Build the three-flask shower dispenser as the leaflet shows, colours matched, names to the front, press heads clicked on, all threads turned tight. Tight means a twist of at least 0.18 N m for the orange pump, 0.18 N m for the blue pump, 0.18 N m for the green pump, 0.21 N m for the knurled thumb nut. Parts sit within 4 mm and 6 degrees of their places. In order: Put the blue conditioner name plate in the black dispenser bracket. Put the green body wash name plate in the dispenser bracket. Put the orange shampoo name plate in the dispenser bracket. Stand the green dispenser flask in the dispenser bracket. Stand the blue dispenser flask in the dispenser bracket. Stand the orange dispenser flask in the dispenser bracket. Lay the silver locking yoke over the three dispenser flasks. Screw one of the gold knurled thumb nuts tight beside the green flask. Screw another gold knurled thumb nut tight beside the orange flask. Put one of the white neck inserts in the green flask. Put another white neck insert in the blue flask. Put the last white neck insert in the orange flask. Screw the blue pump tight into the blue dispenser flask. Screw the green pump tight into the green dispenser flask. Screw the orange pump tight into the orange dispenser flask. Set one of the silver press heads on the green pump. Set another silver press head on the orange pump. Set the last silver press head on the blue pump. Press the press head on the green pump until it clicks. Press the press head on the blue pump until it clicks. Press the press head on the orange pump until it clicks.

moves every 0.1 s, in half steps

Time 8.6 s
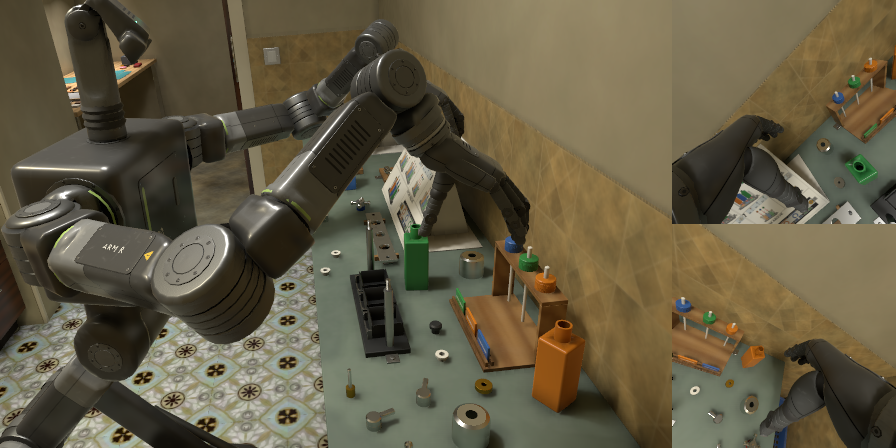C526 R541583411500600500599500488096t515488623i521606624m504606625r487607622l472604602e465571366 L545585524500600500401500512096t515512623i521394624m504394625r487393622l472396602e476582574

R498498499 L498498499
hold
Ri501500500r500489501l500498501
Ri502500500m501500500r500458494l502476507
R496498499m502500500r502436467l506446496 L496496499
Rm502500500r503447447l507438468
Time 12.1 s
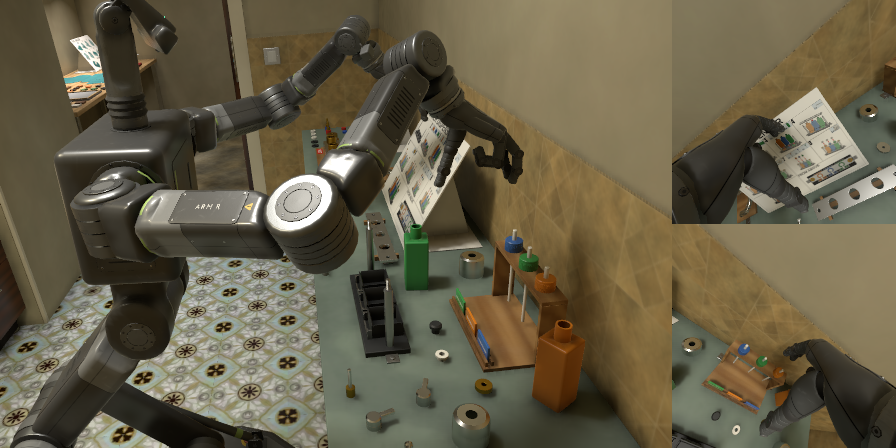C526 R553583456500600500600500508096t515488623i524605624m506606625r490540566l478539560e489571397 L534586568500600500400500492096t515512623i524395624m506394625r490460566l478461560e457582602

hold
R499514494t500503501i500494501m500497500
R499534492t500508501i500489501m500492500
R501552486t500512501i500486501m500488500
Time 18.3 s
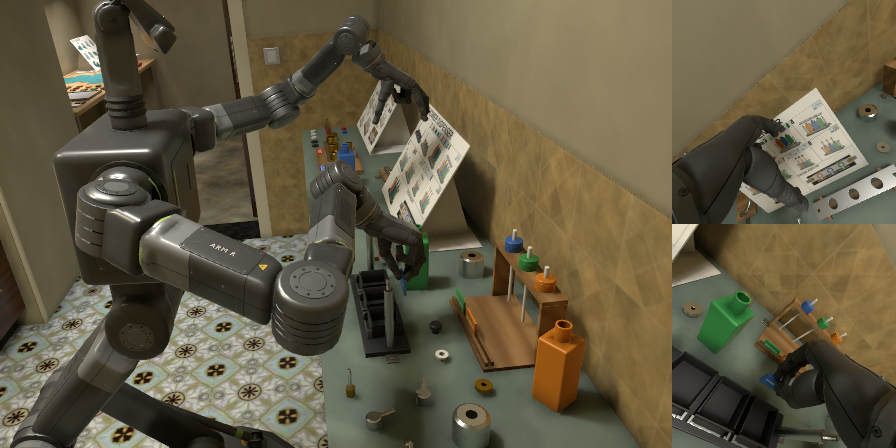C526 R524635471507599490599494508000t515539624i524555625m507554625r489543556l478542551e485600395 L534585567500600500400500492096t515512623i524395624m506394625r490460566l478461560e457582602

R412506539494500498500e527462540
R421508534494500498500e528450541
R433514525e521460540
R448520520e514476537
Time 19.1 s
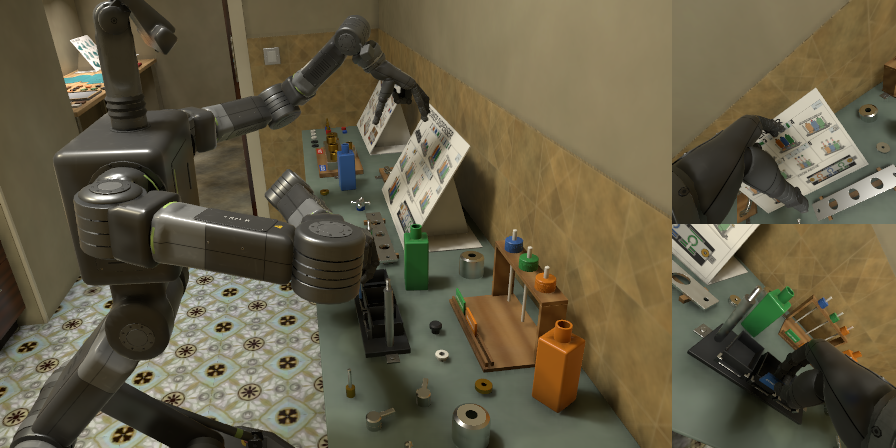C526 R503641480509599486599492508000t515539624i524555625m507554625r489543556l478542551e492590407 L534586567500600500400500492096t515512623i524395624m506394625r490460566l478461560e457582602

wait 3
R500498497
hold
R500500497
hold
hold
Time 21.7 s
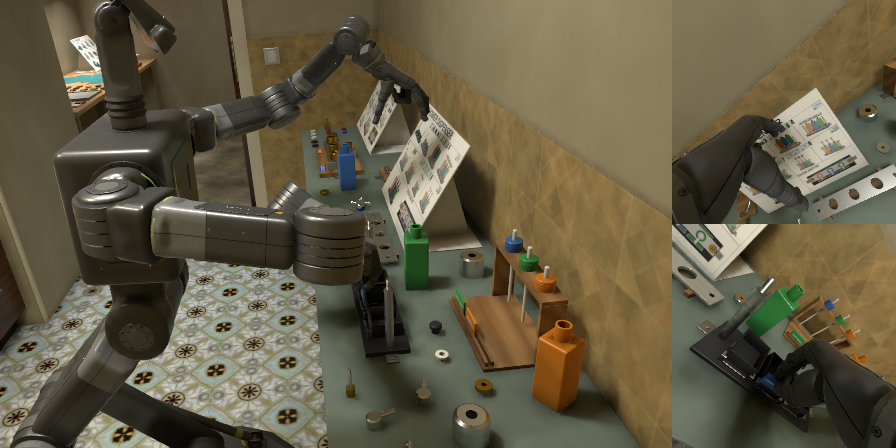C526 R505647481512598486599490513000t516539624i524555625m507554625r489543556l478542551e493585409 L534585567500600500400500492096t515512623i524395624m506394625r490460566l478461560e457582602

R498506496507498501500
R496508492512500502500
R498508490514502501500
R498506490516502500500
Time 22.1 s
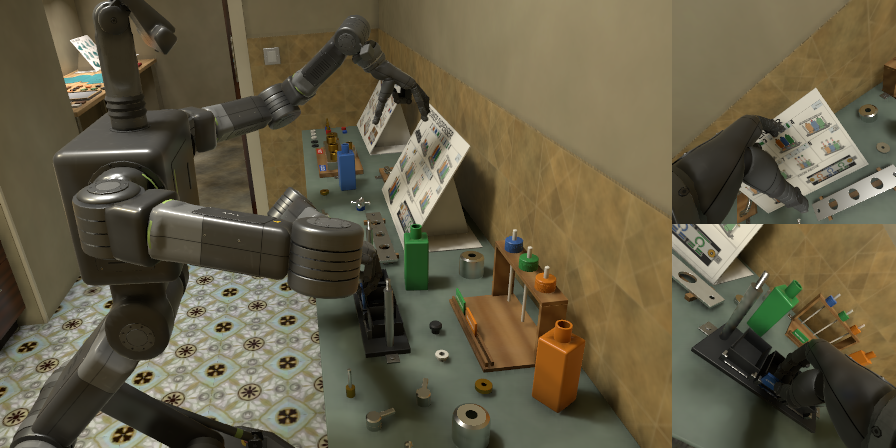C526 R505648480511599494599490512000t516539624i524555625m507554625r489543556l478542551e492587405 L534585567500600500400500492096t515512623i524395624m506394625r490460566l478461560e457582602

R498506490514502501500
R499504492509502502500
R498500496504500501500
hold
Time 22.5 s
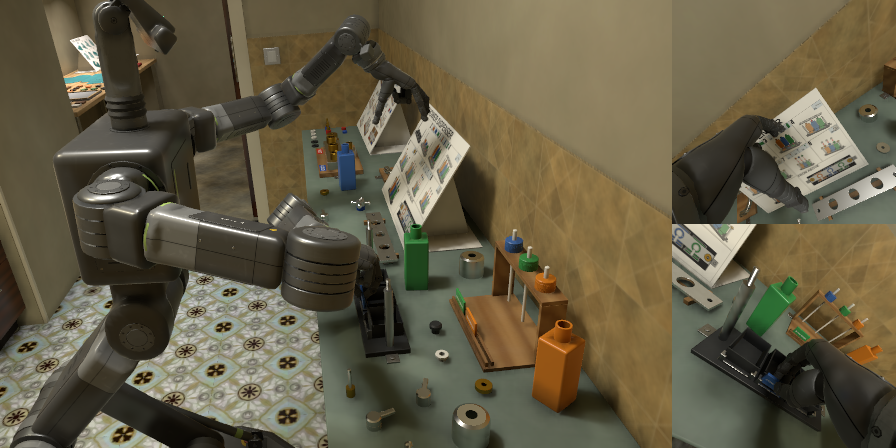C526 R505649479510599500599490511000t516539624i524555625m507554625r489543556l478542551e490588400 L534585567500600500400500492096t515512623i524395624m506394625r490460566l478461560e457582602

hold
Rt501508498i499496499m499495498
Rt500501500i500499500m500499500
Rt500499500i500501500m500501500
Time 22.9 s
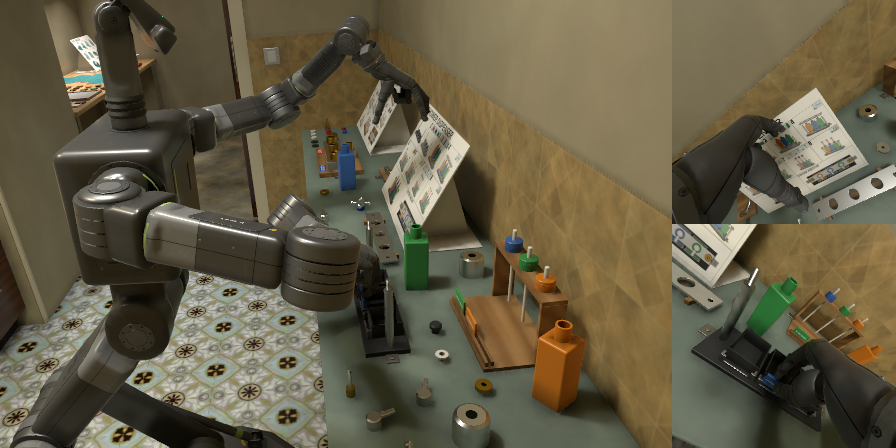C526 R505649479510599500599490511001t516539625i524555626m507554626r489543556l478542551e490588400 L534585567500600500400500492096t515512623i524395624m506394625r490460566l478461560e457582602

Rt500499500i500502500m500502500
Rt500499499i500503499m500502499
Rt500498500i500503500m500503500
Rt500495500i500505500m500506500r500499502l500499502
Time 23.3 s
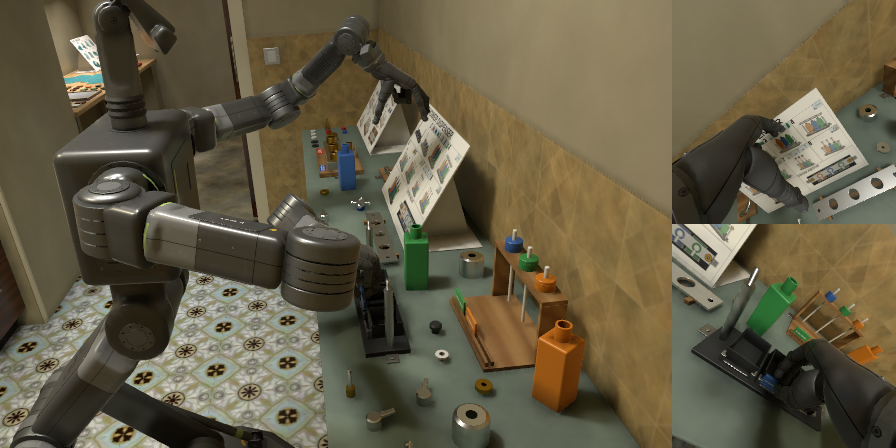C526 R505649479510599500599490511006t516536624i524558625m507557625r489543556l478542551e490588400 L534585567500600500400500492096t515512623i524395624m506394625r490460566l478461560e457582602

Rr500499504l500499503
Rl501497504
Rr500499506l501499505
Rr500500504
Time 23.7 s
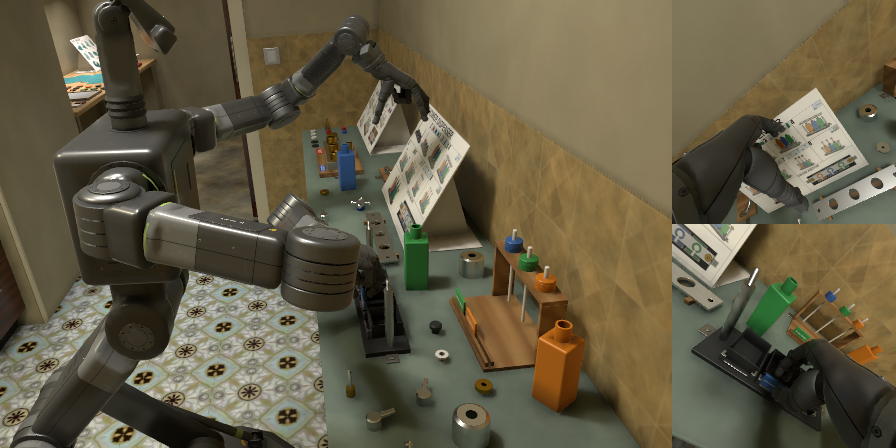C526 R505649479510599500599490511014t516533625i524562625m507562626r490541562l478539556e490588400 L534585567500600500400500492096t515512623i524395624m506394625r490460566l478461560e457582602

Rr500501503l500500503
Rr500500502
Rt499500500l500500502
Rl501500502
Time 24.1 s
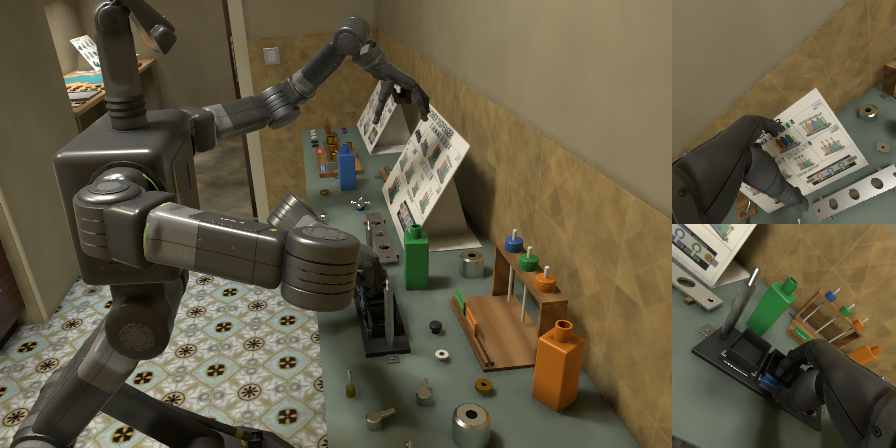C526 R505649479510599500599490511014t515532625i524562625m507562626r490541564l478539558e490588400 L534585567500600500400500492096t515512623i524395624m506394625r490460566l478461560e457582602

Rr500499501
R500494497t500497500i500502500m499502500
R501480498t500494500i500506500m499506500r500499501
R507466498
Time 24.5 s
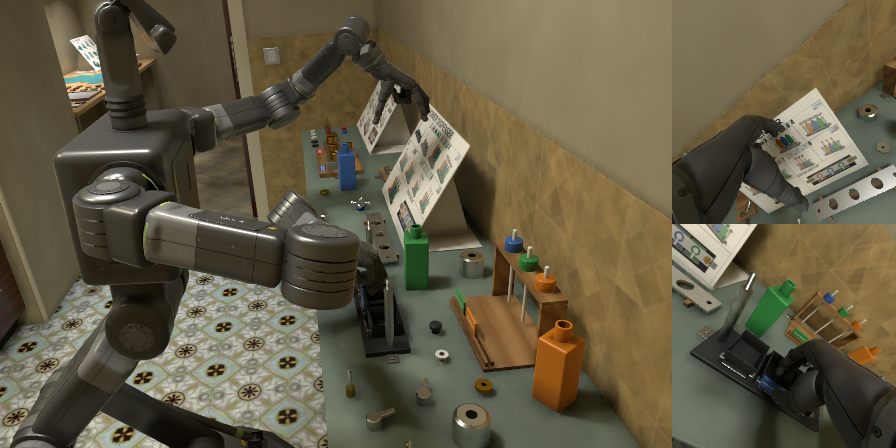C526 R505648479510599500599490511018t515530625i524563625m506564625r490540565l479539560e490587400 L534586567500600500400500492096t515512623i524395624m506394625r490460566l478461560e457582602

R530462498499502502500
R557468500496502505500
R582480500493502505500
R597492499493500505500
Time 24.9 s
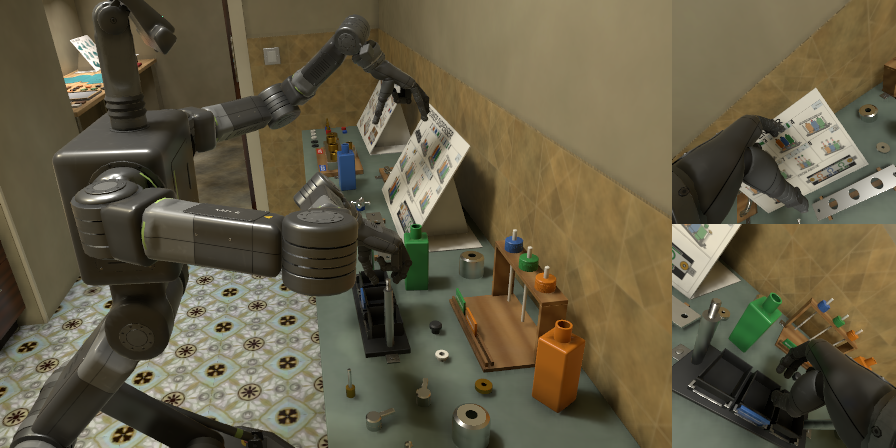C526 R516642479507600497599493510026t515527625i524567625m506568626r490540566l479539560e490582400 L534585567500600500400500492096t515512623i524395624m506394625r490460566l478461560e457582602

R601498500493500505500
R602498501495502503500
R597498501495502503500
R588498500496502505500
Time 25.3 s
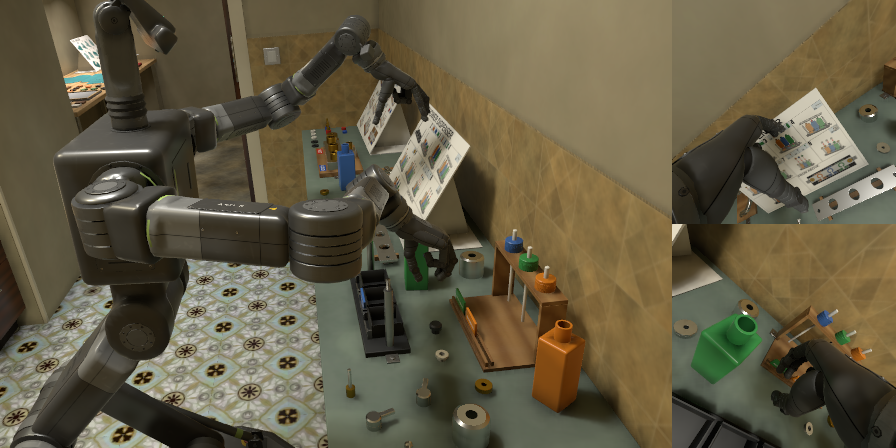C526 R541642480502600492600498509026t515527625i524567625m506568626r490540566l479539560e492581405 L534586567500600500400500492096t515512623i524395624m506394625r490460566l478461560e457582602

R574498498497502503500
R558500498496500502500
R540500499
R524498499
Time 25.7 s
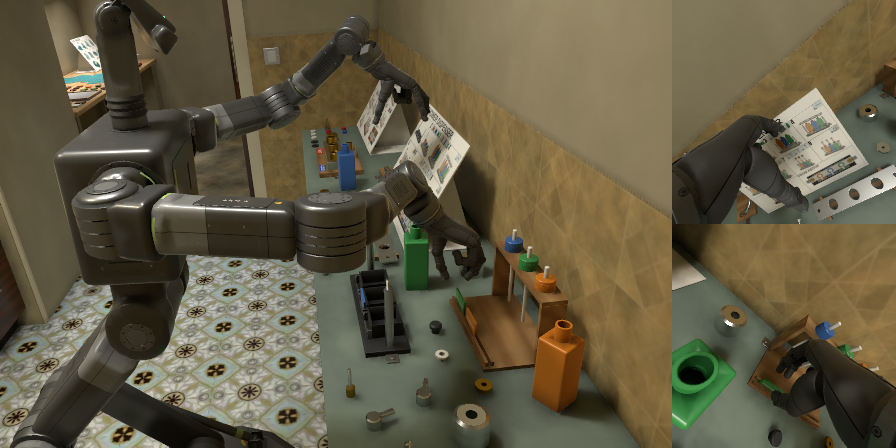C526 R552642480500599489600501509026t515527625i524567625m506568626r490540566l479539560e494581411 L534586567500600500400500492096t515512623i524395624m506394625r490460566l478461560e457582602

R510498498
hold
hold
hold
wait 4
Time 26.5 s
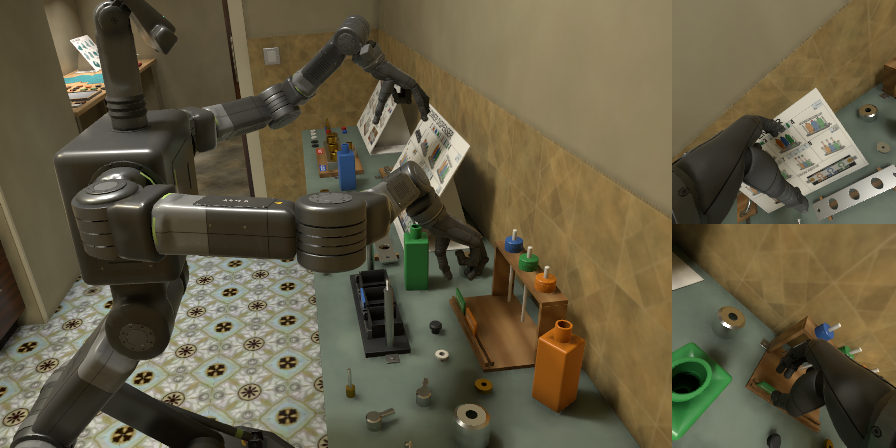C526 R553642480501599490600500509026t515527625i524567625m506568626r490540566l479539560e494581411 L534585567500600500400500492096t515512623i524395624m506394625r490460566l478461560e457582602

R500524497t500504500i500497500m500497500
R500548500t500507500i500495500m500495500
R498550499i500495500m500495500
R498530499501502498500t500505500i500495500m500494500
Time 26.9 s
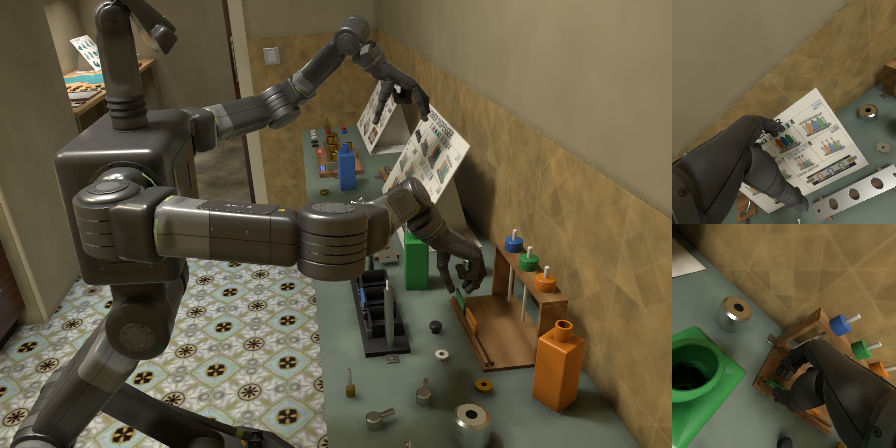C526 R553651480501599490600500509015t515533625i524563626m506563626r490540566l479539560e494585412 L535586567500600500400500492096t515512623i524395624m506394625r490460566l478461560e457582602

R498514499t500505500i500495500m500494500
Rt500505500i500495500m500494500
Rt500505500i500494500m500494500
R497498497t500505500i500494500m500494500
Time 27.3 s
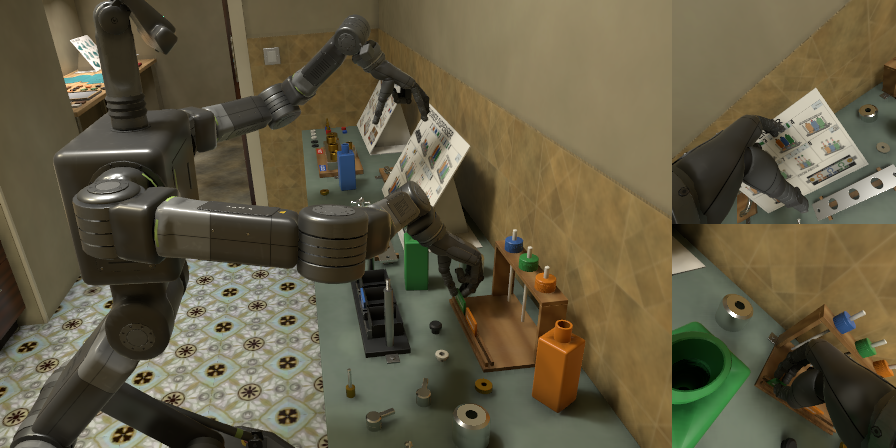C526 R553652480501599490600500508003t515538625i524557626m506556626r490540566l479539560e494586413 L534585567500600500400500492096t515512623i524395624m506394625r490460566l478461560e457582602

Rt500505500i500494500m500494500
Rt500503499i500498499m500498499
Rt501509496i499497498m500497497r500500499l500500499
Rt502515494i498495497m500495496r500500497l501500497
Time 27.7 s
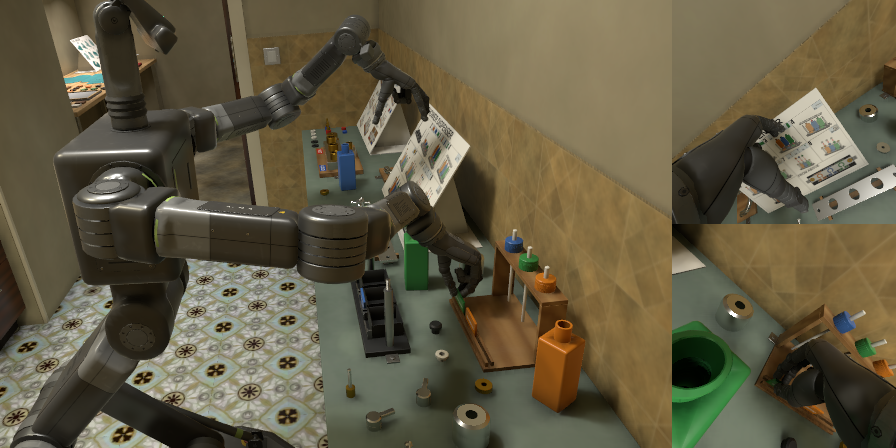C526 R553652480501599490600500508001t515539624i524555625m506555626r490540565l479539559e494586412 L534586567500600500400500492096t515512623i524395624m506394625r490460566l478461560e457582602

Rt502516494i498494497m500493496
Rt502514495r500500497
R498494499r500500497l501500497
R498478499
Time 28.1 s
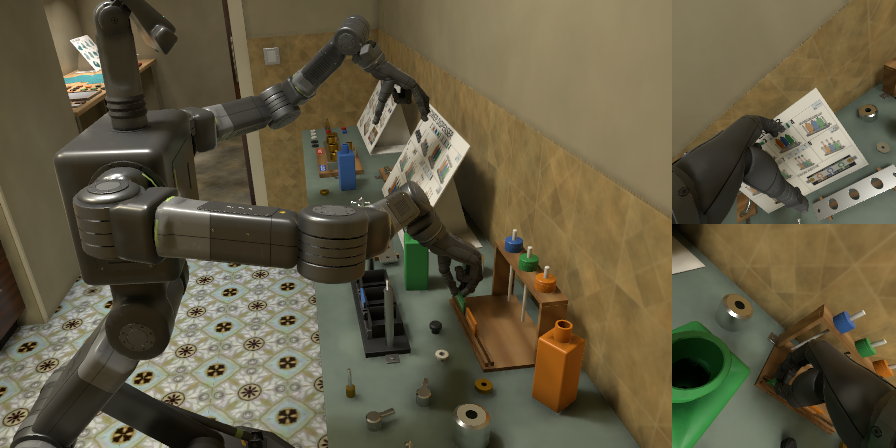C526 R553651480501599490600500508000t515540624i523555625m507555625r490540561l479539556e494586412 L534586567500600500400500492096t515512623i524395624m506394625r490460566l478461560e457582602

R497458497r500500497
R490438497498500499500r500501497l500500498
R475428495497500497500
R449430490495500496500r500501498l500501498
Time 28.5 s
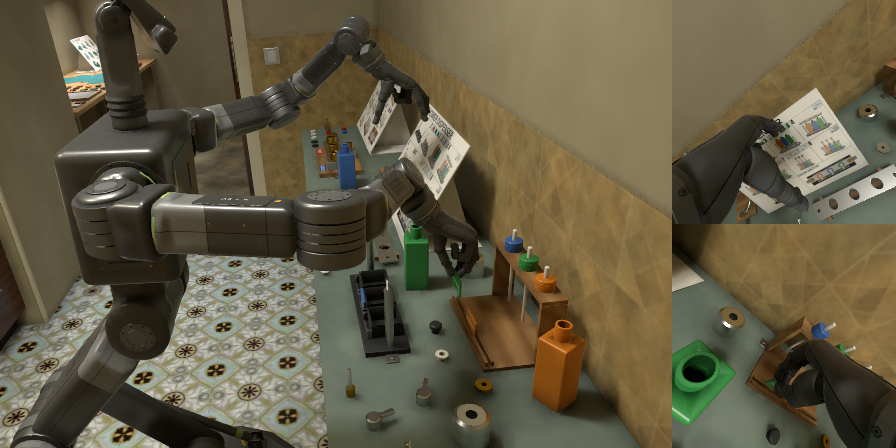C526 R550638479503599488600498508000t515540624i523555625m507555625r490540558l479539553e493580410 L534585567500600500400500492096t515512623i524395624m506394625r490460566l478461560e457582602

R421444482493500496500
R404466479493500496500r500501498l500501498
R397488478493500496500
R394504475493500496500
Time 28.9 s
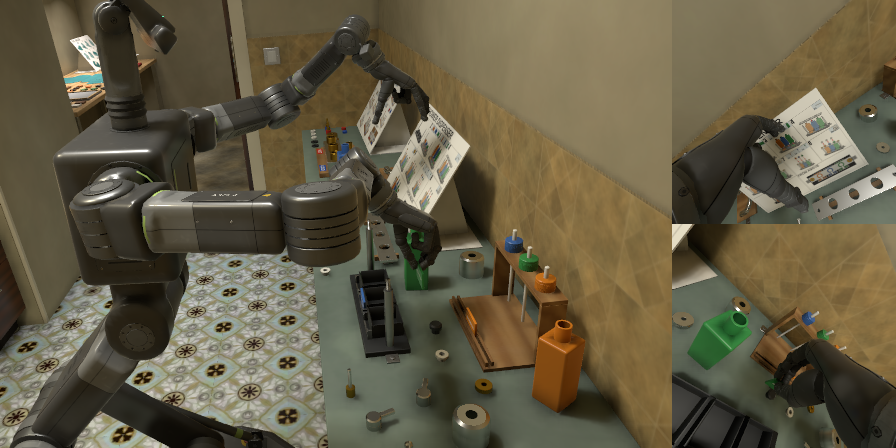C526 R529633475506598483600495508000t515540624i523555625m507555625r490541556l478541551e491574403 L534585567500600500400500492096t515512623i524395624m506394625r490460566l478461560e457582602

R392508474491502498500r499502499l500501499
R399512472491502498500
R409516470493500496500
R430526472494500498500
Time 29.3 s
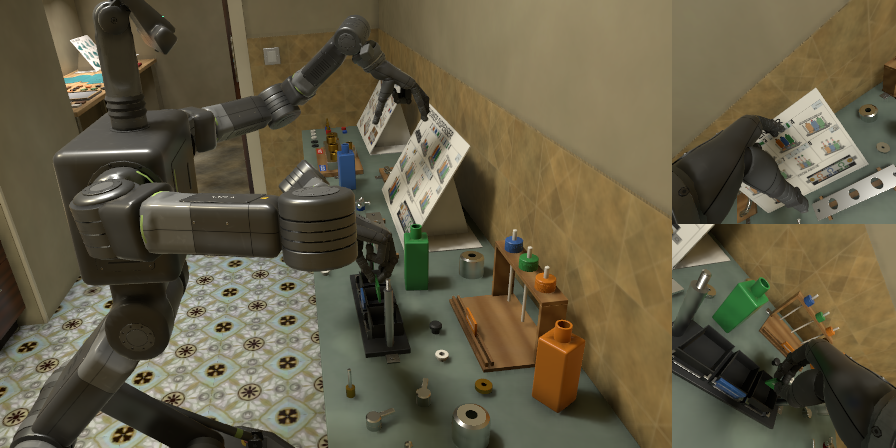C526 R509636469509597478599492508000t515540624i523555625m507555625r490543556l478541551e490574400 L534585567500600500400500492096t515512623i524395624m506394625r490460566l478461560e457582602

R453532475496500499500
R474530484
R489522494
R496512499
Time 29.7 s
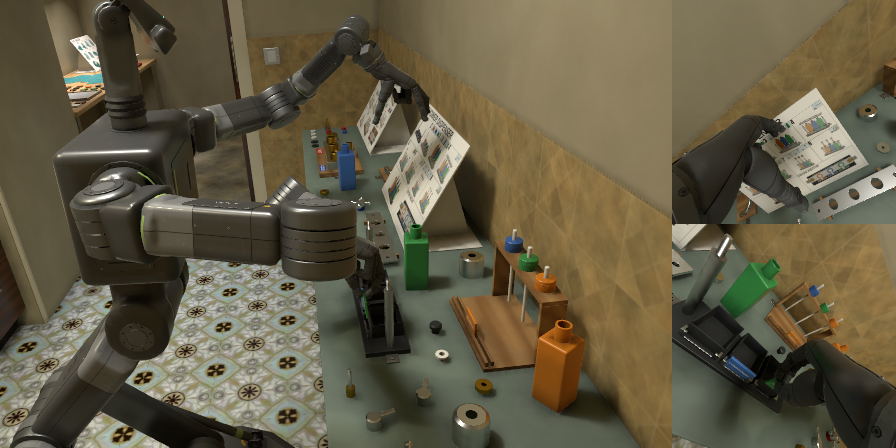C526 R505642467509597476599492508000t515540624i523555625m507555625r490543556l478541551e490578400 L534586567500600500400500492096t515512623i524395624m506394625r490460566l478461560e457582602

R498504499
hold
hold
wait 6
R498502499499500502500
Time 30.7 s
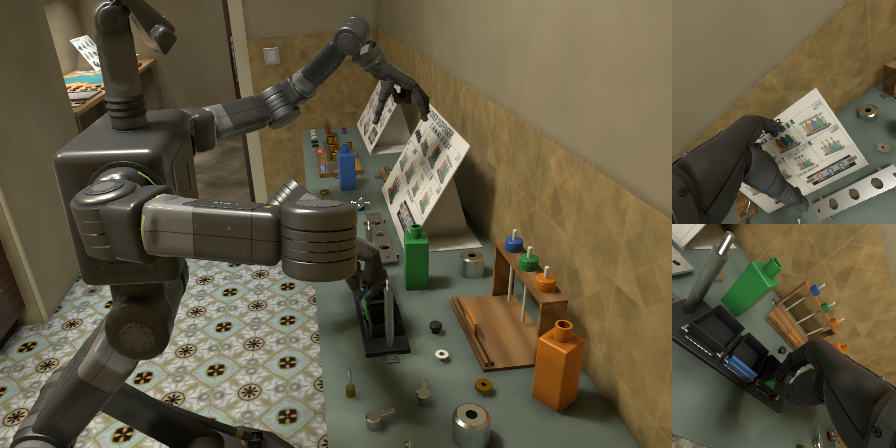C526 R505642467509597476599493508000t515540624i523555625m507555625r490543556l478541551e490578400 L534585567500600500400500492096t515512623i524395624m506394625r490460566l478461560e457582602

R500508500497500503500
R500510500499500504500
R503508500500504503500
R504506498500510500500
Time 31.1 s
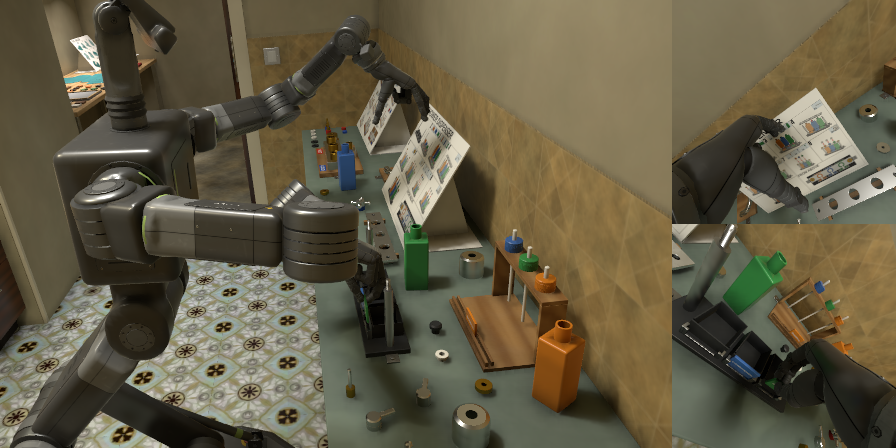C526 R506644467506597475600495506000t515540624i523555625m507555625r490543556l478541551e491579401 L534585567500600500400500492096t515512623i524395624m506394625r490460566l478461560e457582602

R504508498i499495498m499492496
R501508498500500500500
R499508502500492500500
R496506502500486500500
